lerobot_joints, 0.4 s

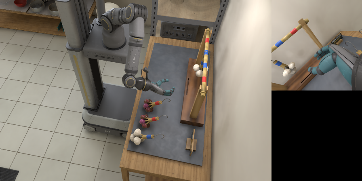R joints 31 46 -37 108 -72 -82 133, 435 -279 199, 63 73 -26, 69 -68 -26, 38, tips 12 14 104, 18 65 105, 3 65 105. Torso joints 577. Base. Camera 433 -1045 1219, -13 56 -82, 98 22 0
{"j1.pos": 30.6, "j2.pos": 45.7, "j3.pos": -37.1, "j4.pos": 108.0, "j5.pos": -72.1, "j6.pos": -82.4, "j7.pos": 132.9, "grip.pos": 47, "thumb_x.pos": 12.4, "thumb_y.pos": 14.2, "thumb_z.pos": 104.3, "index_x.pos": 18.2, "index_y.pos": 64.6, "index_z.pos": 105.0, "middle_x.pos": 3.1, "middle_y.pos": 64.8, "middle_z.pos": 105.4, "t1.pos": 577.1, "forward.pos": 0.0, "left.pos": 0.0, "turn_left.pos": 0.0}

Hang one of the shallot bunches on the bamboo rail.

{"j1.pos": 33.2, "j2.pos": 52.0, "j3.pos": -45.2, "j4.pos": 97.9, "j5.pos": -86.3, "j6.pos": -77.0, "j7.pos": 142.6, "grip.pos": 47, "thumb_x.pos": 12.6, "thumb_y.pos": 13.6, "thumb_z.pos": 104.3, "index_x.pos": 18.2, "index_y.pos": 64.6, "index_z.pos": 105.0, "middle_x.pos": 3.1, "middle_y.pos": 65.1, "middle_z.pos": 105.3, "t1.pos": 577.1, "forward.pos": 0.1, "left.pos": 0.0, "turn_left.pos": 0.0}
